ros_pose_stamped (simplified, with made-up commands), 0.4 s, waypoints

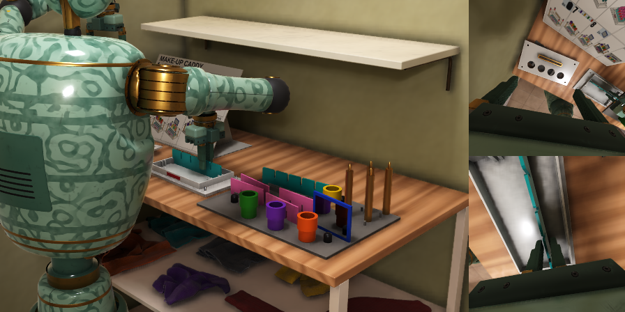R 471 -101 46, -1 0 -100, 95 -32 -1, 15. L 575 313 320, 0 0 -100, 0 -100 0, 110. Base. Camera -1055 -1008 685, 83 44 -33, 47 -88 -1
right_pose: {position: {x: 0.4706, y: -0.1007, z: 0.0462}, orientation: {x: -0.813, y: -0.582, z: 0.003, w: 0.002}}
right_gripper: {position: 0.0150}
left_pose: {position: {x: 0.5749, y: 0.3126, z: 0.3203}, orientation: {x: 1.000, y: 0.001, z: -0.001, w: 0.000}}
left_gripper: {position: 0.1100}
base: {forward: 0.0000, left: 0.0000, turn_left: 0.000}

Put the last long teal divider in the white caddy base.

right_pose: {position: {x: 0.4706, y: -0.1029, z: 0.0686}, orientation: {x: -0.813, y: -0.582, z: 0.003, w: 0.002}}
left_pose: {position: {x: 0.5750, y: 0.3124, z: 0.3203}, orientation: {x: 1.000, y: 0.001, z: -0.001, w: 0.000}}
base: {forward: 0.0003, left: 0.0001, turn_left: 0.000}
